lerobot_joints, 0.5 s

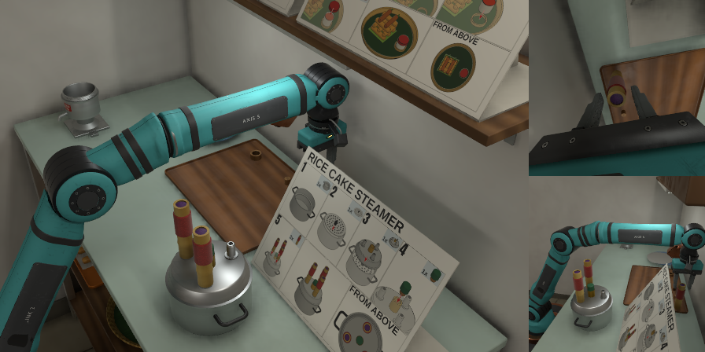R joints 16 26 60 0 93 -99, 882 -234 130, 0 0 -100, -99 13 0, 50. Camera -17 -1007 968, 55 59 -59, 73 -68 -1
{"j1.pos": 15.9, "j2.pos": 26.3, "j3.pos": 60.4, "j4.pos": 0.1, "j5.pos": 92.8, "j6.pos": -98.8, "grip.pos": 45}

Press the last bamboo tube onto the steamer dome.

{"j1.pos": 16.0, "j2.pos": 26.3, "j3.pos": 60.6, "j4.pos": 0.1, "j5.pos": 92.7, "j6.pos": -98.8, "grip.pos": 0}
